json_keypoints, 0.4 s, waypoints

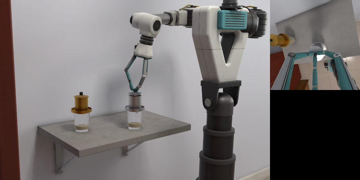R 345 172 182, 15 17 -97, -63 -75 -22, 9, tips 0 -10 199, 10 6 199, -10 6 199. Camera -896 1000 446, 82 -55 -18, -55 -83 1
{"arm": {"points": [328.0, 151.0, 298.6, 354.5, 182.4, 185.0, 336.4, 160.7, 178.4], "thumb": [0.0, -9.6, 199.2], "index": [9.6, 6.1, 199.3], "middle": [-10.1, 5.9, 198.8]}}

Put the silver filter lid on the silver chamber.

{"arm": {"points": [327.6, 151.2, 291.4, 351.4, 179.0, 176.7, 338.9, 164.1, 172.2], "thumb": [0.0, -1.2, 196.3], "index": [-1.6, -0.8, 194.2], "middle": [1.9, -0.9, 193.9]}}
